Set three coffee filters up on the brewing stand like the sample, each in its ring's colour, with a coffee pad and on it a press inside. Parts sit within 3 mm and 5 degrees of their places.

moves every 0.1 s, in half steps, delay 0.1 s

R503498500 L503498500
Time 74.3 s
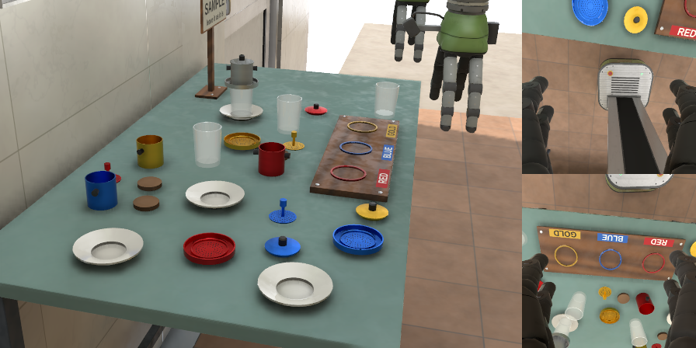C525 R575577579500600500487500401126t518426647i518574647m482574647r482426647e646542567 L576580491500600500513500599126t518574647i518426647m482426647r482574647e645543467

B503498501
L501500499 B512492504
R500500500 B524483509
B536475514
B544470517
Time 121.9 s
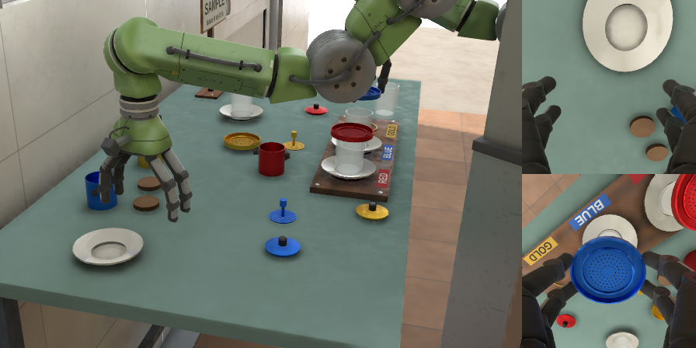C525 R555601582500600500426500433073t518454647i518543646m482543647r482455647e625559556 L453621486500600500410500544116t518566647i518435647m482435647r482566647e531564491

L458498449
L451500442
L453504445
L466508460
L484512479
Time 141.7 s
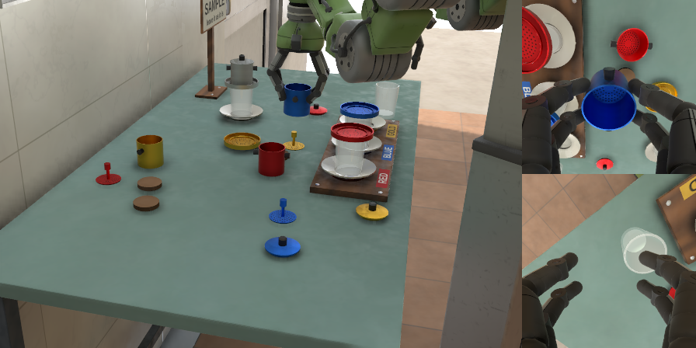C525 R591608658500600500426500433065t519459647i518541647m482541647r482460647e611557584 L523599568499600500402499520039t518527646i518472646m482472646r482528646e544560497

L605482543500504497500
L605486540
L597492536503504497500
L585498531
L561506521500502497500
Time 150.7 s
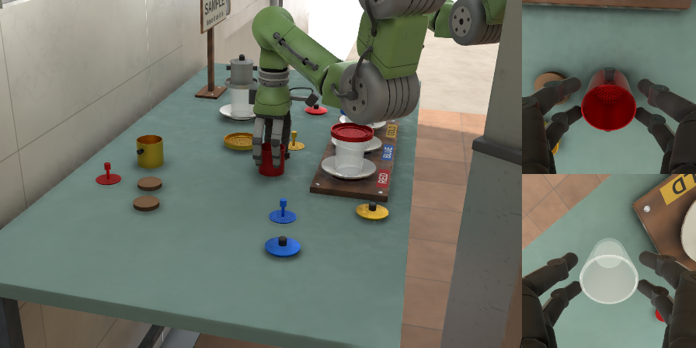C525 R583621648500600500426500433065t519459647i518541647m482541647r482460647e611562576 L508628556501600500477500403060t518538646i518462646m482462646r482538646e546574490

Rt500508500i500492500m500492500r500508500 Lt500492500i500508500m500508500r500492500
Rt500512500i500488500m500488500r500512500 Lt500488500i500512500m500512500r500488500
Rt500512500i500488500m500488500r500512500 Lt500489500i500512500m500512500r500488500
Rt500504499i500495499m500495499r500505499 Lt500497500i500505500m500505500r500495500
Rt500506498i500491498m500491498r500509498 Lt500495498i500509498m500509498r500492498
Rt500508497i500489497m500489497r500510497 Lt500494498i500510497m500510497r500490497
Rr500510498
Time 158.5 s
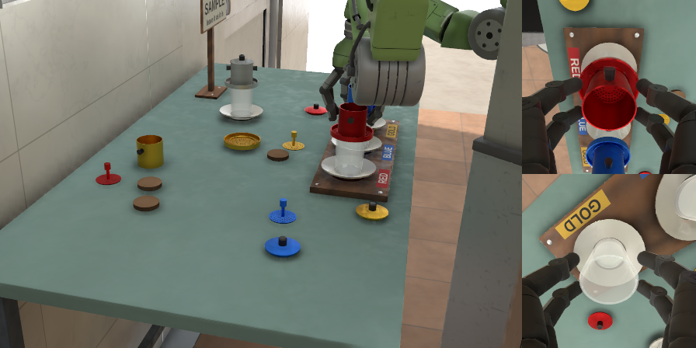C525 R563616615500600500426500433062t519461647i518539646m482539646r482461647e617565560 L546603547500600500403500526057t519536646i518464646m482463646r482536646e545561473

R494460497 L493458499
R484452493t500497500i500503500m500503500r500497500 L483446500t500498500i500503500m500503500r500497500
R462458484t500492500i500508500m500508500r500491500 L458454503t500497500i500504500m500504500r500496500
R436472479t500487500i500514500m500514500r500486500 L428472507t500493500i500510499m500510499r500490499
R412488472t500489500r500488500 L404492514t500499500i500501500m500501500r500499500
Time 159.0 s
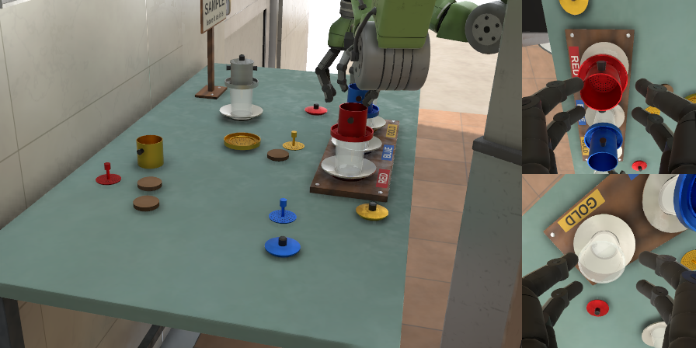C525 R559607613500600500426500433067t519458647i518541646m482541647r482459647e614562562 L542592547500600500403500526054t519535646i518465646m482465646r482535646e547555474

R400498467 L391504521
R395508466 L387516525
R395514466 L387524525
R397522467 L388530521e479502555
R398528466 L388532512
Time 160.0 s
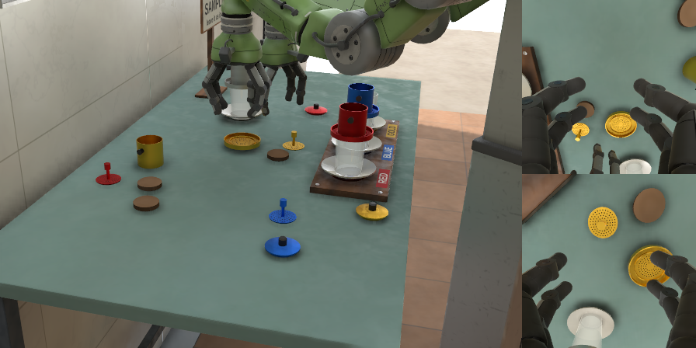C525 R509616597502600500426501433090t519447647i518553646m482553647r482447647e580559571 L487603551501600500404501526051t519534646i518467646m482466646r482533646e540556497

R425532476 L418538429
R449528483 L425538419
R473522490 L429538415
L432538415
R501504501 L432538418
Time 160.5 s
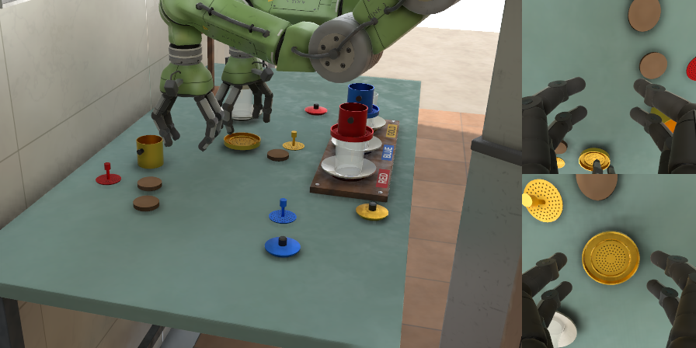C525 R492624591501600500426501433090t519447647i518553646m482553647r482447647e566553572 L466614532501600500404501526051t519534646i518467646m482466646r482533646e534559497

L437540425
L444538438
L459534459
L476526479
L492514491
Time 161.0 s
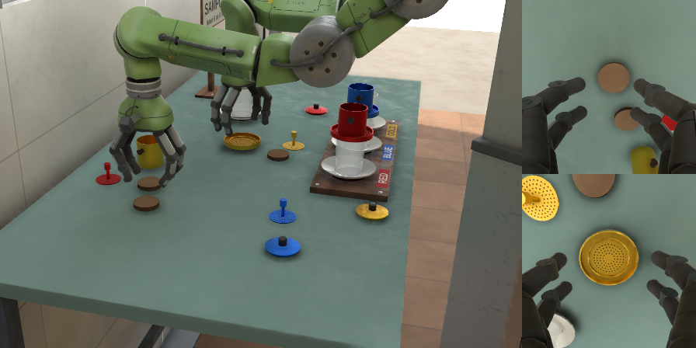C525 R491624591500600500426500433090t519447647i518553646m482553647r482447647e566553572 L451623515501600501404501526051t519534646i518467646m482466646r482533646e525560496

hold
hold
hold
hold
hold
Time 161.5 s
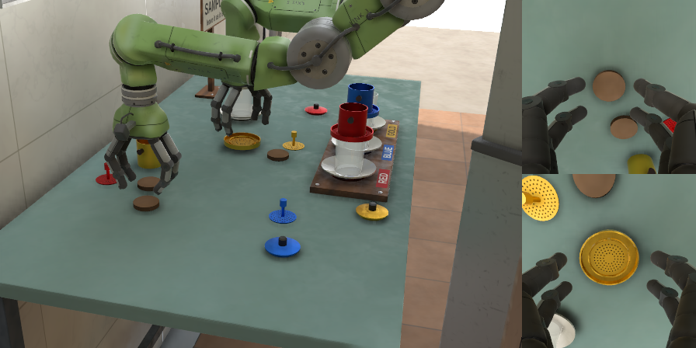C525 R491624591500600500426500433090t519447647i518553646m482553647r482447647e566553572 L449625514500600500403500526051t519534646i518467646m482466646r482533646e525561496

L503498503
hold
hold
hold
R504506499 L504506499
R504516499 L504516499
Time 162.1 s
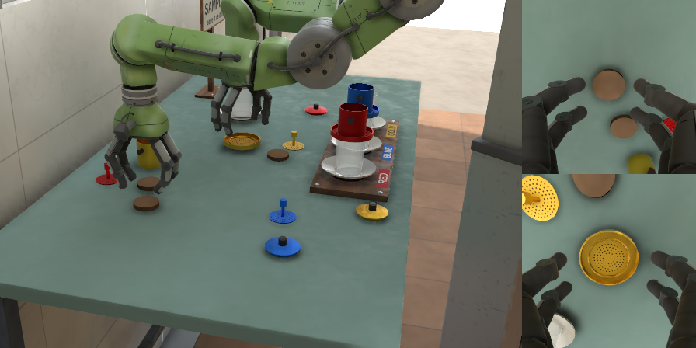C525 R491624591500600500426500433090t519447647i518553646m482553647r482447647e566553572 L449625514500600500403500526051t519534646i518467646m482466646r482533646e525561497

R503526500 L503526500
R501532501 L503532500
R503532500 L503532500
R504528499 L503528500
R504518499 L503518500
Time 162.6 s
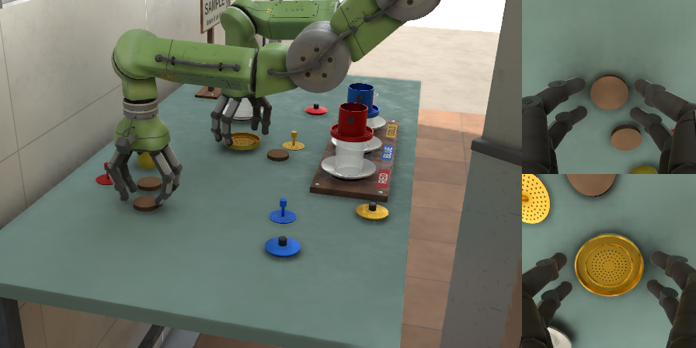C525 R491631591501600500426501433090t519447647i518553646m482553647r482447647e565553572 L449632514500600500403500526051t519534646i518467646m482466646r482533646e524562497

R503510500 L503510500
hold
hold
hold
Rt500508500i500494500m500494500r500506500 Lt500495500i500505500m500505500r500495500
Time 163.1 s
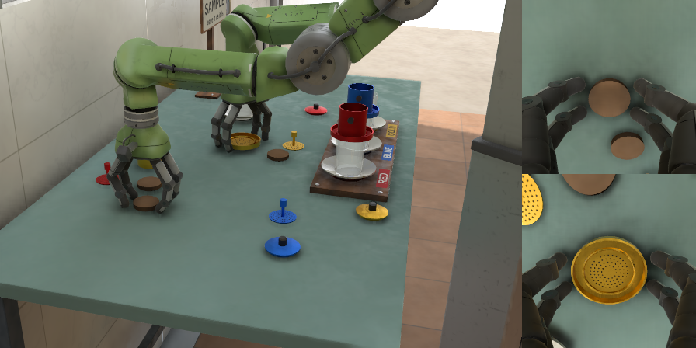C525 R492634591500600500426500433090t519447647i518553646m482553647r482447647e564553572 L449635514500600500403500526052t519534646i518466646m482466646r482534646e524563497

Rt500513500i500488500m500489500r500511500 Lt500489500i500511500m500511500r500489500
Rt500512500i500488500m500488500r500512500 Lt500489500i500512500m500512500r500488500
Ri500495500m500495500r500505500 Lt500499500i500502500m500502500r500498500
Rt500493500i500499500m500499500r500501500 Lt500496499i500507498m500507498r500493498
Rt500497500i500493500m500493500r500506500 Lt500493498i500510497m500510497r500490497
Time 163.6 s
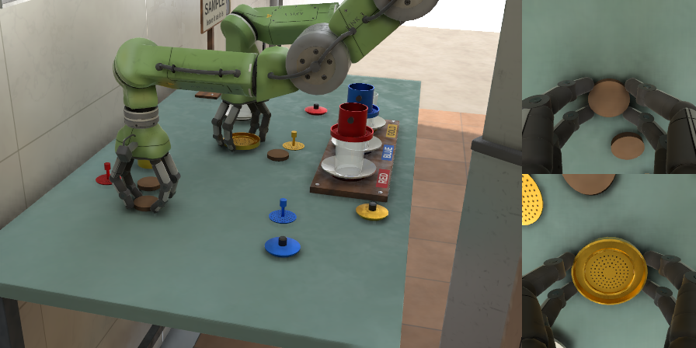C525 R492634591500600500426500433072t519457647i518545646m482546647r482455647e564553572 L449635514500600500403500526034t519525646i518475646m482475646r482525646e524563497

Rt500502499i500488499m500488499r500512499
Ri500488499m500488499 Lm500509498
Rt500504500
hold
hold
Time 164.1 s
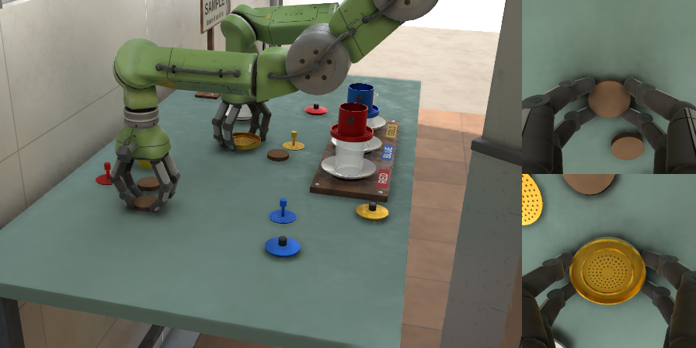C525 R492634591500600500426500433072t519455646i518542646m482543646r482455647e564553572 L449635514500600500403500526030t519523646i518478646m482477646r482523646e524563497

hold
hold
hold
R504498501
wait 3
R506488500 L504490501
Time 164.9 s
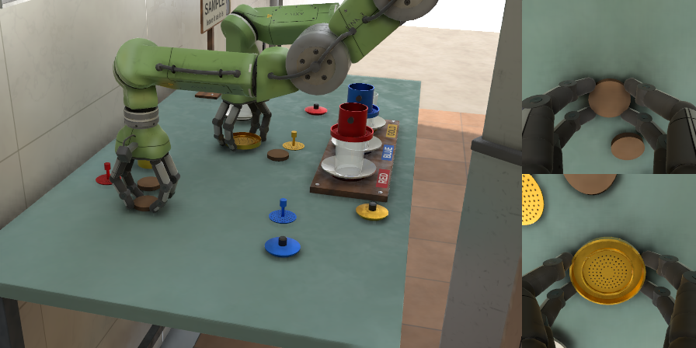C525 R492634592500600500426500433072t519455647i518542646m482543646r482455647e564553572 L449635514500600500403500526030t519523646i518478646m482478646r482522646e524563497

R510476501 L508482506
R527462507 L523472517
R547452513 L540466528
R573446523 L559460545
R593444528 L573460560
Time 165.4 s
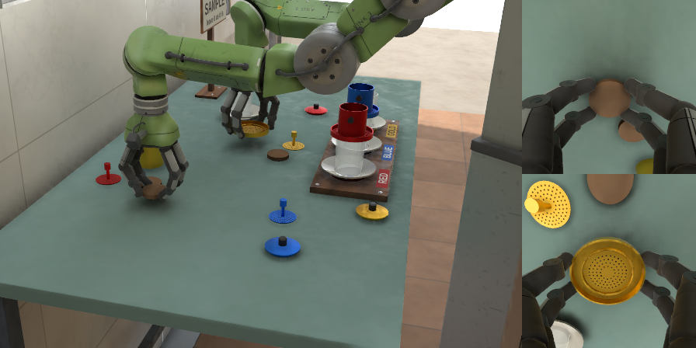C525 R498626593500600500426500433071t519455647i518542646m482542646r482455647e571557572 L455630519500600500403500526029t519523646i518478646m482478646r482521645e528563496

R605444531 L582460568
R605446531e575510493 L583462569e524500499
R605450531e540502497 L582464568r500495499e531494494
R605452534 L580464569
R607456534 L582464568
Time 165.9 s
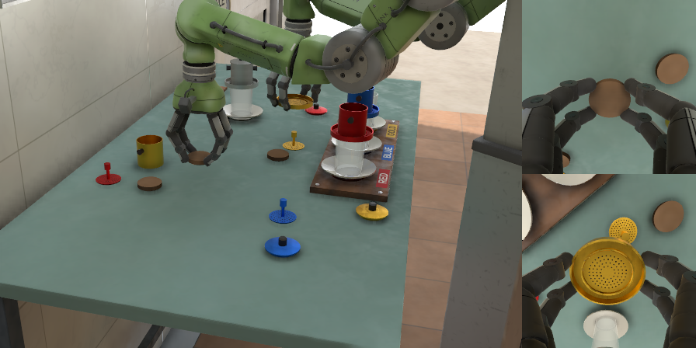C525 R521613601499600500426500433071t519455647i518542646m482542646r482455647e591562570 L473620534499600500403499526029t519523646i518479645m482478646r482521645e539562495

R612460533 L580458569
R613468534 L583456564
R613478534 L583452561
R606490533 L588450551
R595500530 L592448541
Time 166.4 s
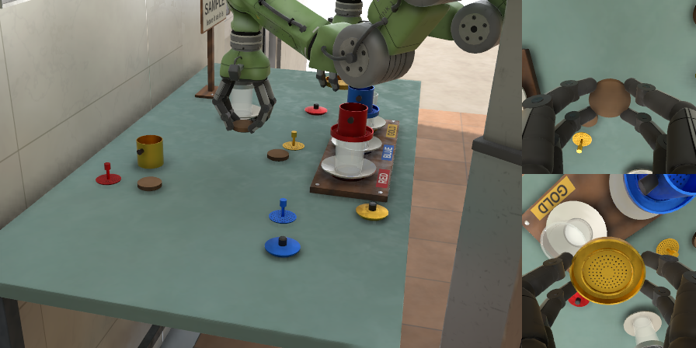C525 R551604611499600500426499433071t519455647i518542646m482542646r482455647e609563565 L496609552499600500403499526028t519523646i518479645m482478646r482521646e544560494

R568510520 L595448521
R541514510 L598450504i500505499
R517510503 L599452486
L600456473
L600462465
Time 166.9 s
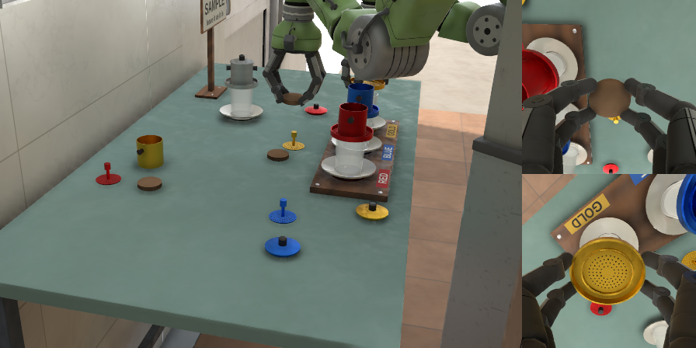C525 R563606615500600500426500433071t519455647i518542646m482542646r482455647e616563561 L520596555499600500403499526028t519523646i518480645m482478646r482520646e547556487

L600470462
L595482468
L586494476
L562504486
L535510493
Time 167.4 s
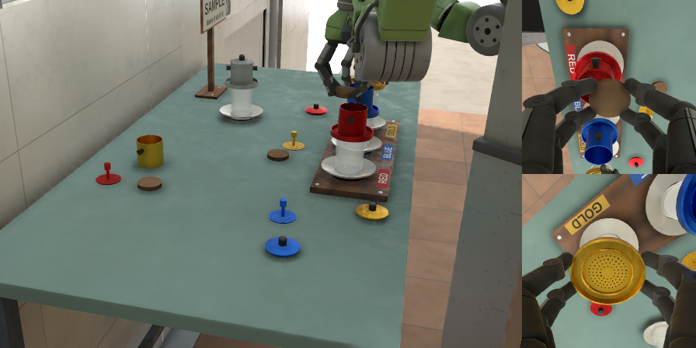C525 R563606614500600500426500433071t519455647i518542646m482542646r482455647e616563561 L542590548499600501403499526027t519523646i518480645m482478646r482520646e546553475

L516510499
hold
L501500499500500497500
hold
hold
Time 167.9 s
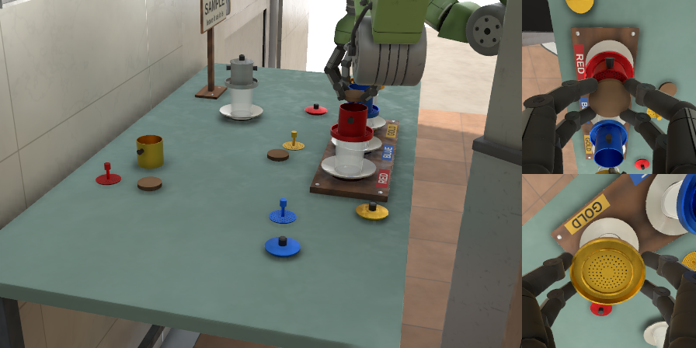C525 R563606614500600500426500433071t519455647i518542646m482542646r482455647e616563561 L547592547500600500403500526027t519523646i518480645m482478646r482520646e545554474

L501500499
hold
L501500499
R500500500
Rm500491500 Lt499493498i501502499r501496499
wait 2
R500506497e500514500 L500506497
R500512497 L500510497
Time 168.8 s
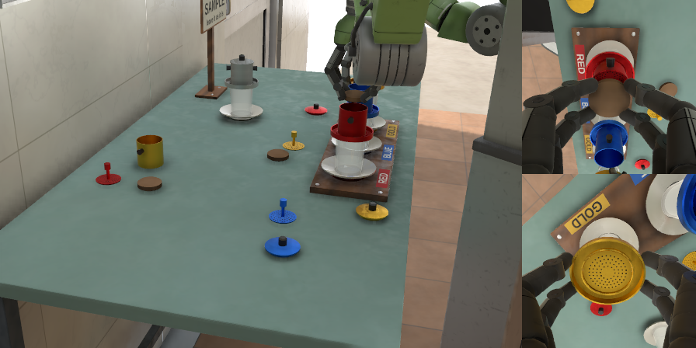C525 R563606615500600500426500433071t519455647i518542646m482542647r482455647e615563561 L547592547501600500403501526026t519523646i518481645m482477646r482520645e545554474

R500518497 L499514499
R499516499 L500512500
R500516500 L501512499
R500508500 L501508499t500495498m501507498r501497499
R501504499 Lt500498500i500501500m500502500r500499500
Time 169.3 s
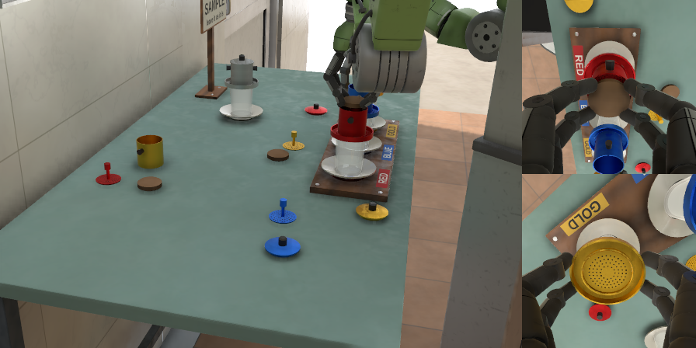C525 R563610614500600500426500433071t519455647i518542646m482542647r482455647e616566561 L546595547501600500403501526027t519523646i518480645m482477646r482520646e545557474

Lt500501500i500499500m500499500r500501500
Lt500501500i500498500m500499500r500502500
Lt500502500i500498500m500498500r500502500
Lt500502500i500498500m500498500r500502500
Lt500506500i500493500m500494500r500507500
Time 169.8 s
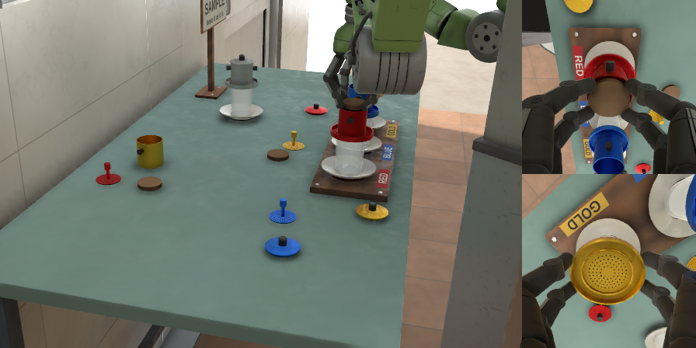C525 R563611614500600500426500433071t519455647i518542646m482542647r482455647e616566561 L546596547501600500403501526031t519525646i518478645m482475646r482522646e545557474

Li500493501r500508501
Li500494501
Li500496501
hold
Lr500501500
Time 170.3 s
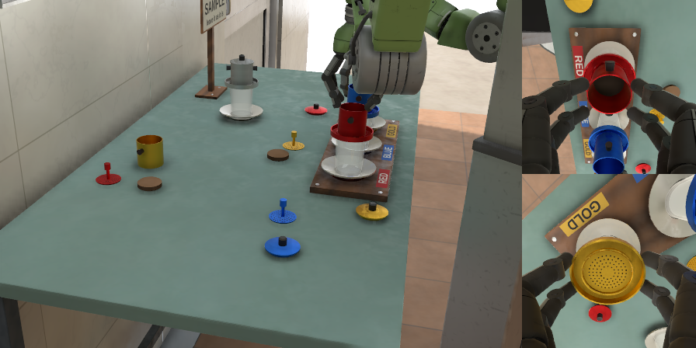C525 R563611614500600500426500433071t519455647i518542646m482542647r482455647e616566561 L546596547501600500403501526044t519531646i518471646m482470646r482530647e545557474

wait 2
Rt500501500i500495500m500495500r500506500 L499490499
Rt500501500i500500501m500500501r500500501 L493480501t500503500i500497500m500497500r500503500
Rt500499500i500501500m500501500r500499500 L473478504500502500500t500508500i500492500m500492500r500508500
R501498499t500498500i500502500m500502500r500499500 L450482507500504500500
R501488499t500497500m500502500r500498500 L424488511499504501500
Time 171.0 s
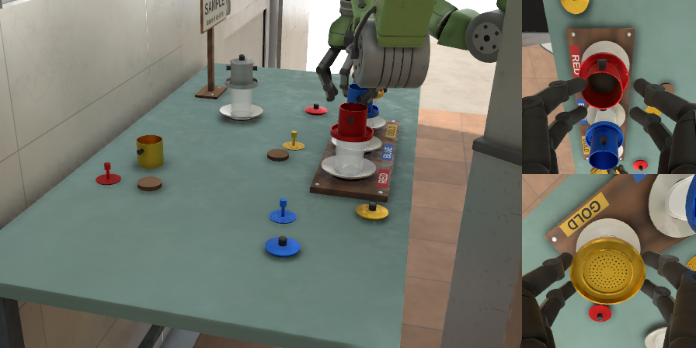C525 R563611614500600500426500433073t519454647i518543647m482544647r482453647e616566561 L544593547501600500404501527051t519534646i518467647m482467646r482533647e546555475

R497476497t500497500i500503500m500503500r500497500 L404494514500506503500
R484468493500506500500t500494500i500509500m500508500r500493500 L394504515501506501500
R468466484500512500500t499504500i500497500m500497500r500502500 L392512517501506501500
R442472473500520500500t499511500i500489500m500490500r500510500 L392518517500506503500
R421482460500528500500t500514500i500488500m500489500 L392522517500506503500
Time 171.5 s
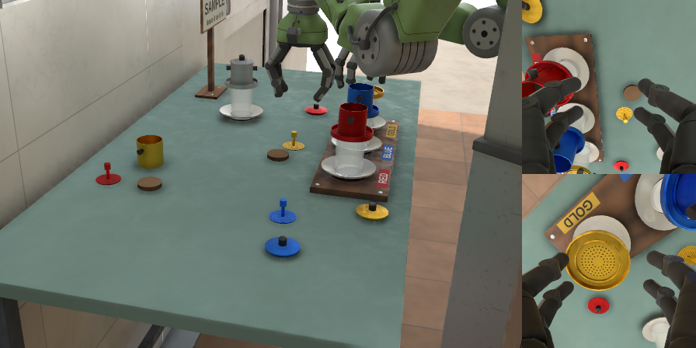C525 R559604612500600501422500437079t518452647i518547647m482547647r482450647e614564562 L518593551502600500405501532061t519538646i518462647m482462646r482538647e549553484

R410494449500532500500t500511500i500490500m500489500r500511500e456498518 L394526515500506503500
R407502443499534501500t500504500m500495500r500505500e453498513 L394528515500506503500
R408512439499534501500t500504500i500496500m500495500r500505500e452504508 L397528515501506504500e474508531
R412522435500536503500t500501500i500499500m500499500r500501500e470504504 L397528515501506504500e450508549
R420534431500534503500t500505499i500494499m500493499r500506499 L398528517500506503500
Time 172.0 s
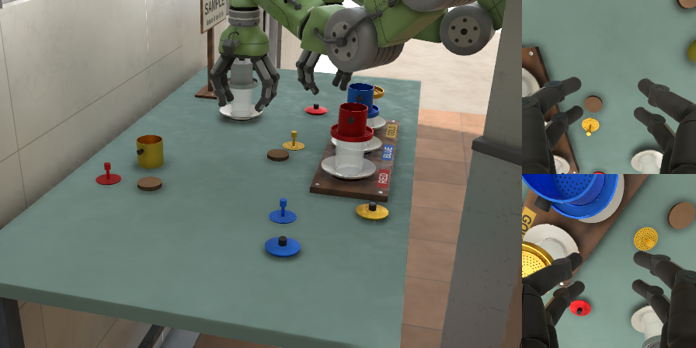C525 R538604600501600501409501459054t518464647i518535647m482535647r482462647e603564566 L493600555501600499407501536061t519538646i518462647m482462646r482538647e541555498

R425542431499534501500t500501500i500499500m500499500r500502500 L397530518
R429548429499532501500r500503500 L395532517503504503500
R435554429500530503500m500502500 L395534517503506503500
R445556436500526503500 L398534517501506504500
R458554446499522504500 L401534517500506503500
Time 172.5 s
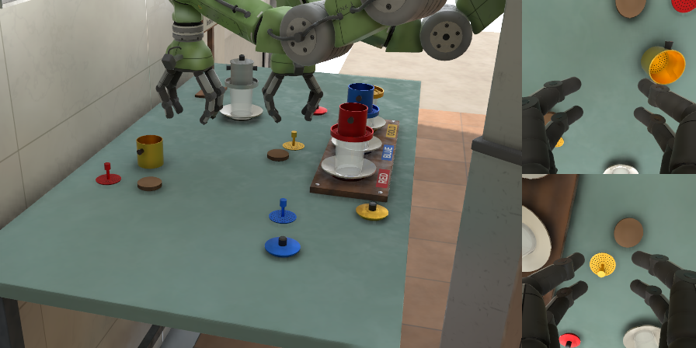C525 R517617581502600501401502489050t518466647i518533647m482533647r482466647e591566565 L464609560501600499409501541061t519538646i518462647m482462646r482538647e524556510

R475542463499514504500 L411532515500506503500
R490530482499508504500 L426530514
R499516496 L450526510501502504500
L476520507
L493512504
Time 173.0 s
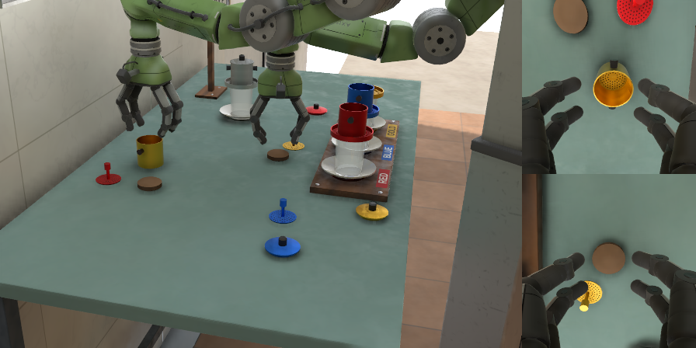C525 R511625575500600501400500499051t518466647i518533647m482533647r482467647e588567563 L444617563501600499410502545061t519538646i518462647m482462646r482538647e508552518

R504498499
L503498500
hold
hold
hold
hold
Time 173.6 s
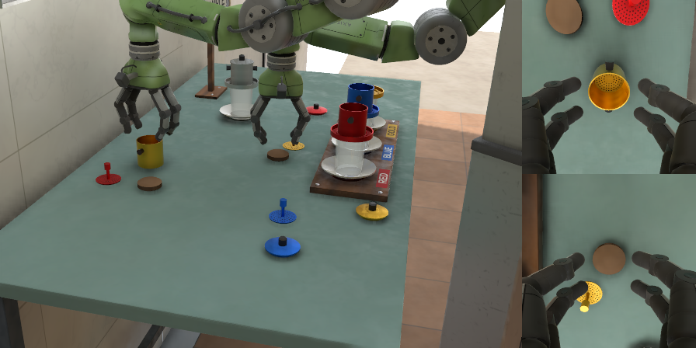C525 R512625575500600500400500499051t518466647i518533647m482533647r482467647e588568563 L444618563500600499410500544061t519538646i518462647m482462646r482538647e507553519

R503498503 L504496501
hold
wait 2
R503508497 L503506500
R503518497 L503516500
R504528499 L503526500
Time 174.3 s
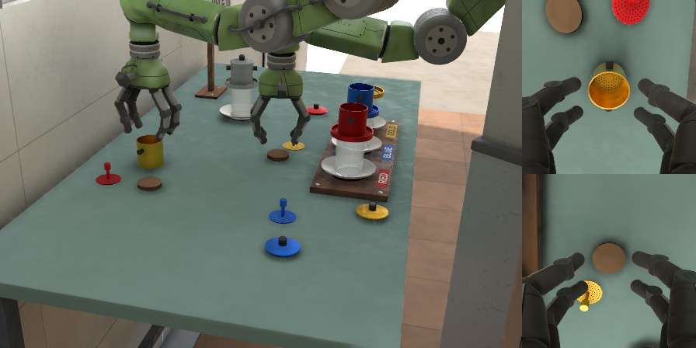C525 R512626575500600500400500499051t518466647i518533647m482533647r482467647e588568563 L444619563500600499410500544061t519538646i518462647m482462646r482538647e507553519

R503534500 L500532500
R503534500500500500500 L501532499
R501528499 L503528500
R503518500 L503518500501500501500
R503510500 L504510499
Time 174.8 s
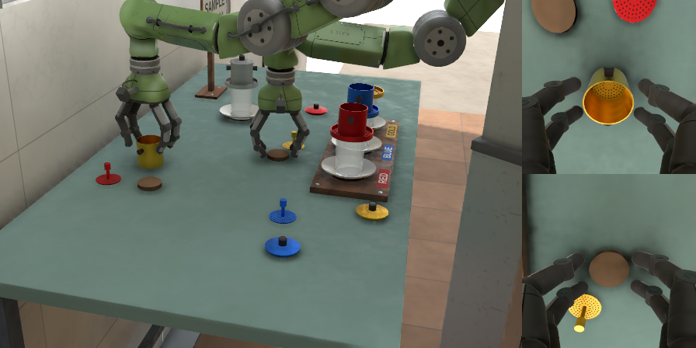C525 R512634575501600500400501499051t518466647i518533647m482533647r482467647e588569563 L444626563500600499410500544061t519538646i518462647m482462646r482538647e507554519

R503504500
Ri500501500
hold
Rt500503500i500498500m500497500r500503500 L501500501t500497500i500503500m500503500r500497500
Rt500509500i500492500m500492500r500508500 Lt500492500i500508500m500508500r500492500
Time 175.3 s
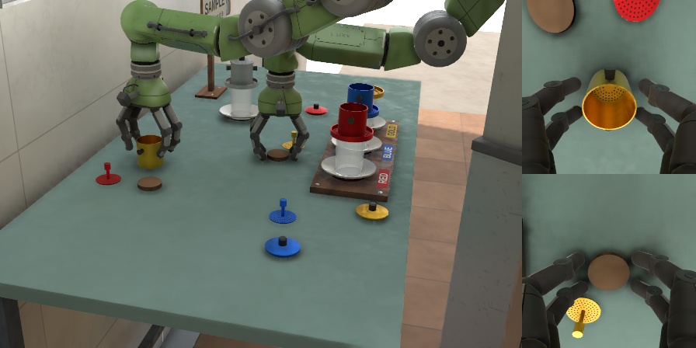C525 R511635575500600500400500499050t518466647i518533646m482533647r482467647e588569563 L444628563500600500410500545061t519538646i518462647m482462646r482538647e507555519

Rt500513500i500488500m500488500r500512500 Lt500488500i500512500m500512500r500488500
Rt500508500i500489500m500489500r500512500 Lt500488500i500512500m500512500r500488500
Rt500504499i500495499m500494499r500506499 Lt500497500i500505499m500505499r500495499
Rt500507497i500492497m500491497r500508497 Lt500495499i500509498m500509498r500491498
Rt500508497i500491497m500490497r500508497 Lt500494498i500511497m500510497r500490497
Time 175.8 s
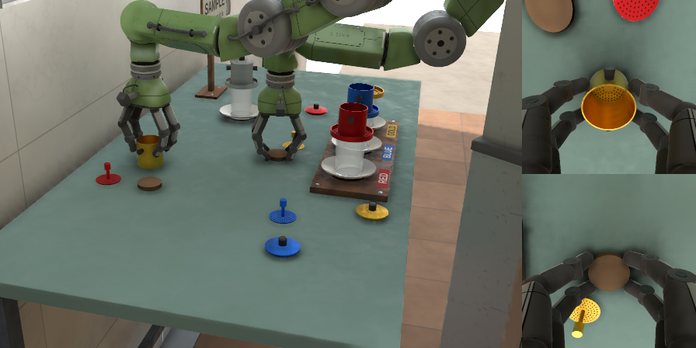C525 R511635575500600500400500499031t518476647i518523647m482524647r482476647e588569563 L444628563500600500410500545041t519528647i518471647m482471647r482528647e507555519

Li500510498
Li500509498
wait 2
R506492500 L506490500
R506482503 L511480503
R511464511 L527470510
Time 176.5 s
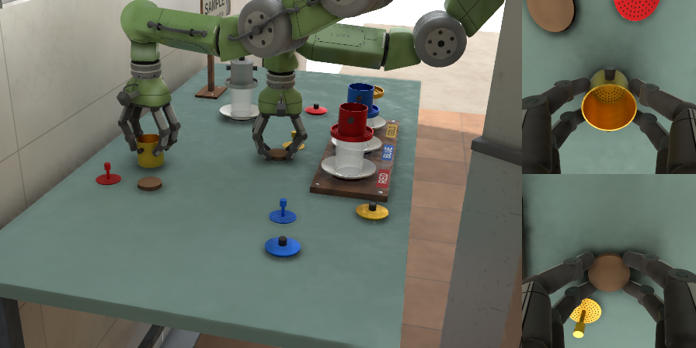C525 R512634575500600500400500499029t519477646i518523646m482523646r482477646e588569563 L444627563500600500410500544039t519528646i518472646m482472646r482528646e507555519

R521450521 L547464518
R535436538500498500500 L571462528500498500500
R549432555 L589462538500494500500
R559434568501498499500 L600464541499494499500
R565440571500496497500 L602466543499494499500
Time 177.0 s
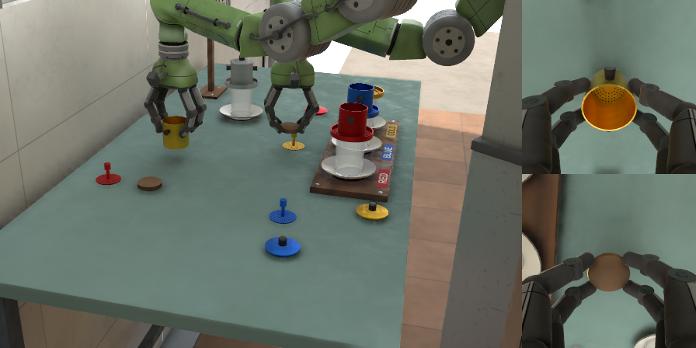C525 R519620584499600500400499498029t519477646i518523646m482523646r482477646e593568564 L460619570499600500409499542039t519528646i518472646m482472646r482528646e516557518

R566446572 L602468543
R569450575500496497500 L602470543500494497500
R572454575 L602470543500494497500
R575458575501496499500 L602470543501494499500
R578466575 L602470543500496500500
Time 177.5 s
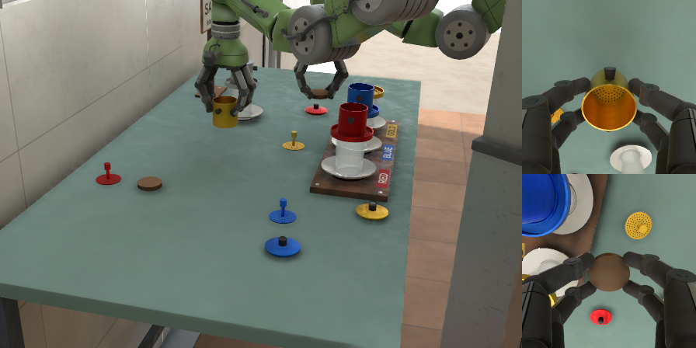C525 R535608601500600500400500495029t519477646i518523646m482523646r482477646e601566567 L483611580499600500408500538039t519528646i518472646m482472646r482528646e527558517

R580472575501496499500 L603470544500496497500
R582478574 L602470543500494497500
R585484574500496497500 L602470543
R586490572500496497500 L602472543501494499500
R588496571 L602474543
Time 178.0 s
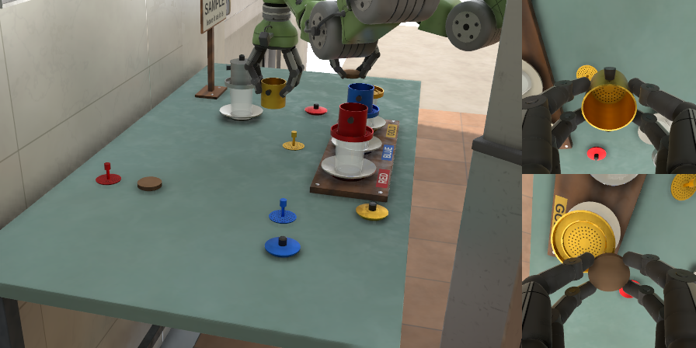C525 R555601620499600500400499491029t519477646i518523646m482523646r482477646e608563569 L509604591499600500406499534039t519528646i518472646m482472646r482528646e535557520

R589500570501496499500 L600476541499494499500
R589504570 L600478541499494499500e525478534
R590506568501496499500 L602478543e528478537
R590508565501496499500 L603480541501496499500
R583510558503496497500 L603484541501494499500
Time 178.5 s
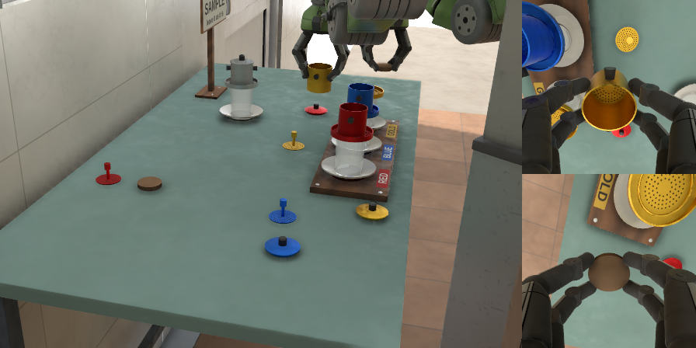C525 R579602640499600499401499488029t519477646i518523646m482523646r482477646e611561572 L537598604499600499404500530039t519528646i518472646m482472646r482528646e542553528

R573510551 L602486540501494499500
R554508534501498499500 L593494537501496499500
R532506518 L581500533501496499500
R513502507 L555506521
R503500500 L531508511
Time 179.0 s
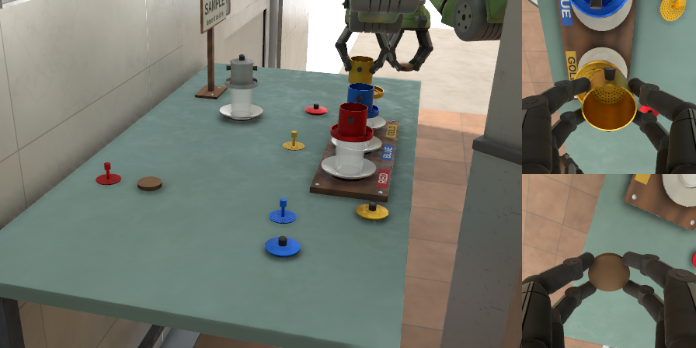C525 R594605650500600500401500486029t519477646i518523646m482523646r482477646e613561578 L561596614499600499403499525039t519527646i518472646m482472646r482528646e551550538

L511508500
R499498496501500499500 L503502497
L499500496501500499500
hold
hold
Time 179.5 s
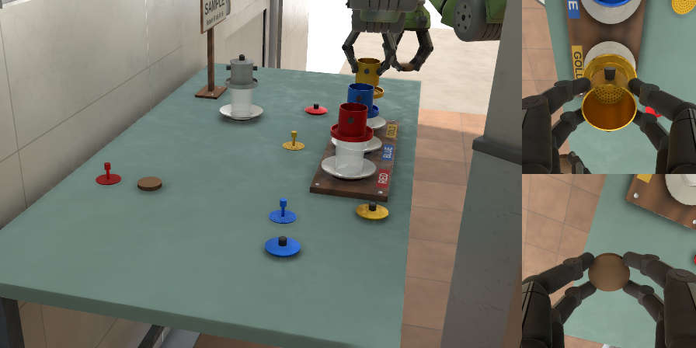C525 R594605650500600501401501486029t519477646i518523646m482523646r482477646e613561578 L564597615500600500403500525039t519527646i518472646m482472646r482528646e553550540

hold
R500498494 L499498496
R499498493 L497498494
hold
hold
hold
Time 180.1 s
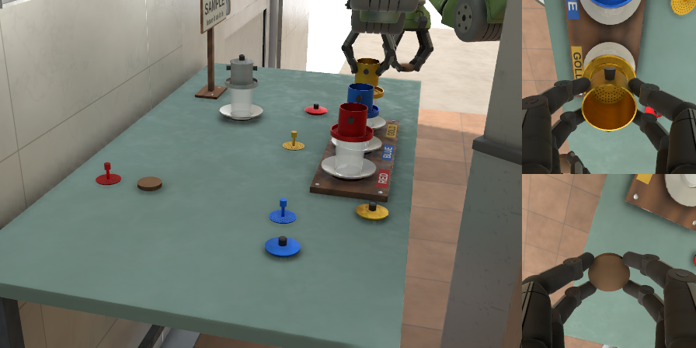C525 R593605650500600501401501486029t519477646i518523646m482523646r482477646e613561577 L563598614500600500403500525039t519528646i518472646m482472646r482528646e553550539

L500506497500498500500
L500514497
L500520497
L499520499
L500516497
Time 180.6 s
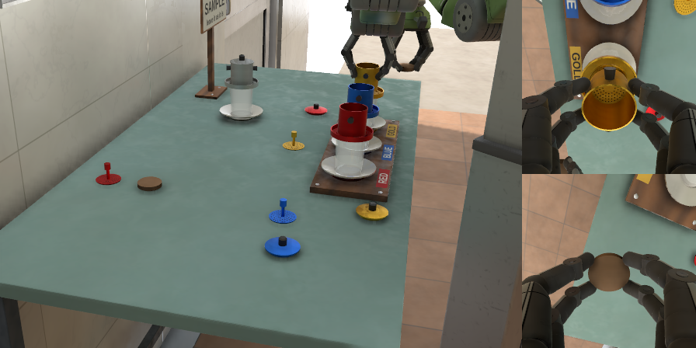C525 R594605650500600501401500486029t519477646i518523646m482523646r482477646e613561577 L563600615500600500403500524039t519527646i518472646m482472646r482528646e552551539

L500508497
hold
L500500497
hold
hold
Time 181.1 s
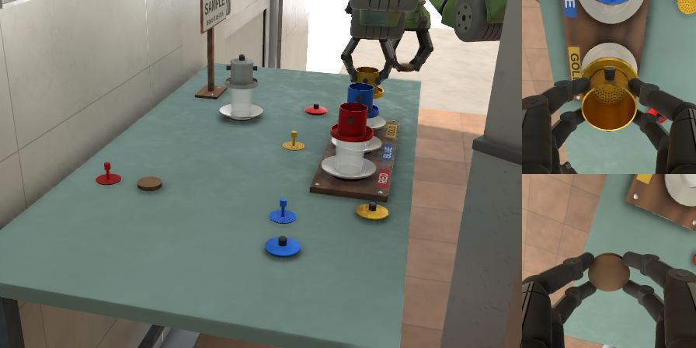C525 R594605650500600501401500486029t519477646i518523646m482523646r482477646e613561577 L563603615500600500403500524039t519527646i518472646m482472646r482528646e552552539

Lt500497499i500505499m500504499r500495499
Lt500501500i500501500m500501500r500499500
Li500499500m500499500r500501500
Lt500502500i500498500m500498500r500502500
Lt500502500i500498500m500498500r500502500
Lt500503500i500497500m500497500r500503500
Lt500507500i500493500m500493500r500507500
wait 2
